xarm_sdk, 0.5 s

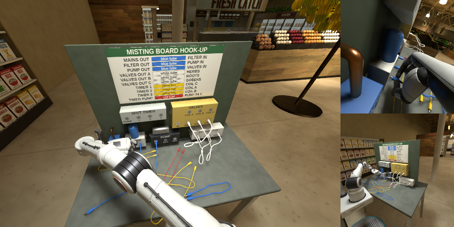R 580 464 858, 36 -17 -92, 22 -94 26, 0, tips 24 51 155, 26 79 157, 9 64 89, -14 62 79, -32 60 72. Base. Camera 28 163 1584, 81 3 -59, 4 -100 0
arm.set_servo_cartesian([579.8, 463.6, 858.1, 164.2, -17.7, 17.9])
arm.set_gripper_position(0)
arm.move_thumb(23.7, 50.9, 154.7)
arm.move_index(26.3, 79.0, 157.0)
arm.move_middle(9.1, 64.3, 88.5)
arm.move_ring(-14.5, 61.7, 78.8)
arm.move_little(-31.6, 59.8, 71.8)
base.move(0.0, 0.0, 0.0)

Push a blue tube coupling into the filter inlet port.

arm.set_servo_cartesian([591.9, 467.6, 858.2, 164.2, -17.6, 14.8])
arm.move_thumb(28.6, 73.6, 143.2)
arm.move_index(31.0, 56.2, 142.1)
arm.move_middle(9.1, 64.3, 88.1)
arm.move_ring(-14.8, 62.0, 79.1)
arm.move_little(-30.7, 59.4, 71.4)
